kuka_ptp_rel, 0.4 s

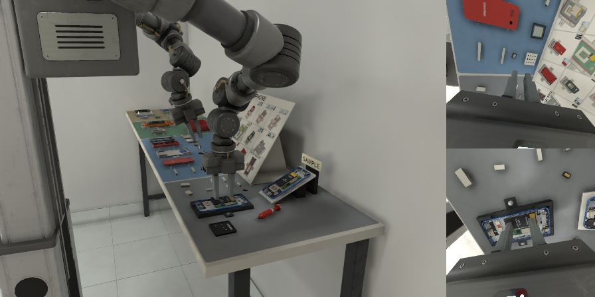R joints 67 -13 -117 82 -66 -19 -88, 352 58 34, 0 0 -100, 100 7 0, 33. L joints 73 59 -118 137 -59 -56 71, 338 348 134, 34 5 -94, 94 6 34, 15. Torso joints 935. Base. Camera 105 -774 430, 27 92 -29, 96 -28 0

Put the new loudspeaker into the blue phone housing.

R: PTP_REL {A1 0.46, A2 0.16, A3 0.39, A4 1.01, A5 -0.56, A6 -0.03, A7 0.77}
R: GRIP(50.4)
L: PTP_REL {A1 0.00, A2 -0.13, A3 -0.08, A4 0.07, A5 -0.14, A6 -0.14, A7 0.27}
